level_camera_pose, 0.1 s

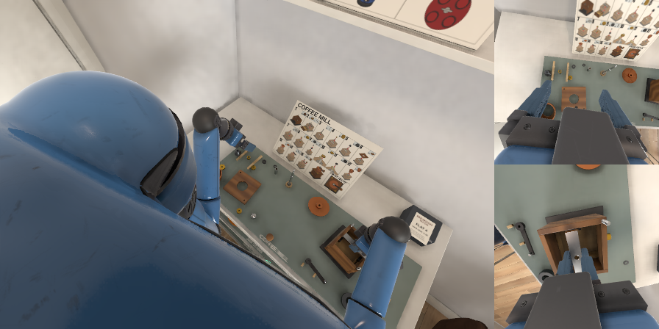R 401 809 168, -2 100 3, 79 0 61, 20. L -18 602 498, 42 82 39, 68 0 -74, 94. Base. Camera 932, 0 84 54, 100 0 0
R600702292498600503579500561020 L496650374542582539568500426094 B500500500

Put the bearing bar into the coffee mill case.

R600703292497600504579500561014
